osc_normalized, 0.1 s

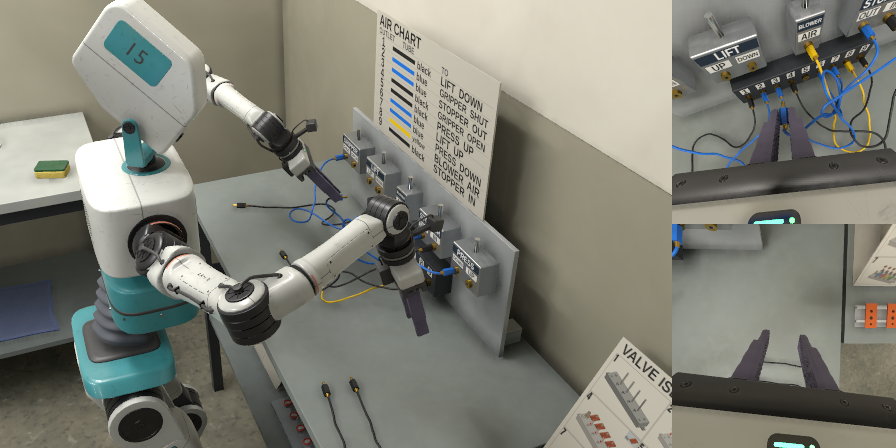R 479 -465 1079, 27 -4 -96, -14 -99 0, 45. L 545 99 1052, 62 -15 -77, -23 -97 0, 15. Base. Camera -124 -1472 2010, 34 78 -52, 92 -39 1

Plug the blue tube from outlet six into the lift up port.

[0.000, 0.000, 0.000, 0.000, 0.000, 0.000, 0.29, 0.086, 0.123, -0.009, 0.000, 0.002, 0.100, 1.00, 0.000, 0.000, 0.000]
